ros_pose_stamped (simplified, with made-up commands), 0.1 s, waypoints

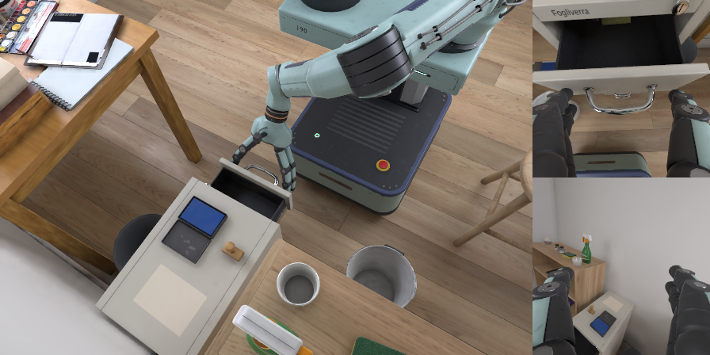R 544 -319 616, 86 51 -7, 51 -85 13, 152, tips 0 -92 177, 15 90 178, -15 90 178. L 526 -121 44, 56 0 -83, 1 -100 0, 152, tips 0 92 177, 15 -91 178, -15 -91 178. Camera 917 263 1060, -34 -32 -89, -53 84 -10
right_pose: {position: {x: 0.5443, y: -0.3194, z: 0.6158}, orientation: {x: -0.692, y: -0.237, z: -0.668, w: 0.137}}
right_gripper: {position: 0.1523}
right_thumb: {thumb_x: 0.0000, thumb_y: -0.0918, thumb_z: 0.1767}
right_index: {index_x: 0.0152, index_y: 0.0901, index_z: 0.1782}
right_middle: {middle_x: -0.0152, middle_y: 0.0901, middle_z: 0.1782}
left_pose: {position: {x: 0.5255, y: -0.1209, z: 0.0439}, orientation: {x: 0.957, y: 0.007, z: 0.290, w: 0.000}}
left_gripper: {position: 0.1523}
left_thumb: {thumb_x: 0.0000, thumb_y: 0.0917, thumb_z: 0.1771}
left_index: {index_x: 0.0152, index_y: -0.0905, index_z: 0.1779}
left_middle: {middle_x: -0.0152, middle_y: -0.0909, middle_z: 0.1781}

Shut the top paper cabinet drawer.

right_pose: {position: {x: 0.5443, y: -0.3193, z: 0.6162}, orientation: {x: -0.692, y: -0.238, z: -0.668, w: 0.137}}
left_pose: {position: {x: 0.5548, y: -0.1214, z: 0.0444}, orientation: {x: 0.959, y: 0.004, z: 0.285, w: 0.002}}
left_thumb: {thumb_x: 0.0000, thumb_y: 0.0916, thumb_z: 0.1772}
left_index: {index_x: 0.0152, index_y: -0.0912, index_z: 0.1775}
left_middle: {middle_x: -0.0152, middle_y: -0.0908, middle_z: 0.1782}
